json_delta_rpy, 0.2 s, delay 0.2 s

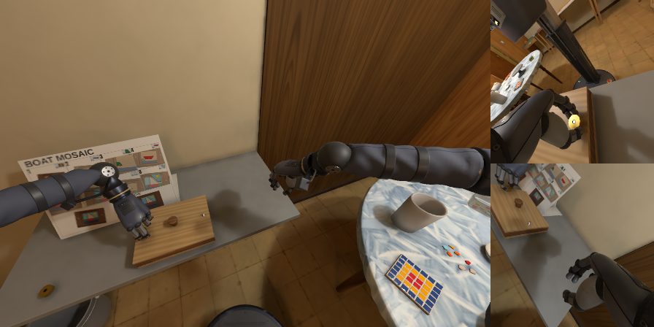R 483 -123 174, 0 0 -100, 70 71 0, 21, tips 15 29 124, 24 64 125, 6 64 125, -10 40 66, -22 39 60. L 389 354 67, 1 -1 -100, 70 71 0, 22, tips 17 -27 124, 24 -64 125, 6 -65 125, -10 -43 56, -22 -42 51. Base. Camera 133 1 616, 73 0 -68, -1 -100 0

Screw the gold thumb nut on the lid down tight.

{"right": {"grip": 0.22}, "left": {"position": {"x": 0.3, "y": 0.5, "z": 0.0}, "rotation": {"roll": 0.3, "pitch": -0.2, "yaw": -17.1}, "grip": 0.08}}
